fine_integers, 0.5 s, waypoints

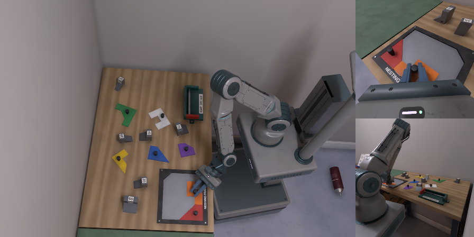R 474 227 22, 67 41 -62, 52 -85 0, 17. Base. Camera 767 687 1581, -16 -47 -87, -98 19 8
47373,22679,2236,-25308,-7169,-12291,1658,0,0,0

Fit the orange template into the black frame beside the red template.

47282,22870,2142,-25293,-7284,-12329,3058,14,0,7
